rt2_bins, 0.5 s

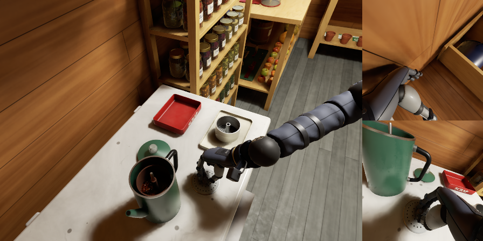R 455 -136 21, 14 27 -95, 96 -25 7, 10, tips 14 34 124, 24 59 126, 5 58 125, -10 43 56, -22 42 51. L 455 344 410, 76 -63 12, -59 -76 -26, 96, tips 15 12 123, 21 -106 124, 4 -106 125, -13 -107 122, -28 -104 102. Camera 335 173 649, 36 -58 -74, -88 -47 -6

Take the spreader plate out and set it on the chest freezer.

0 128 128 129 128 128 128 200 127 116 130 129 138 129 128 136 129 128 127 129 128 128 128 128 128 128 128 128 128 0 128 128 128 128 128 128 128 128 128 128 128 128 128 128 128
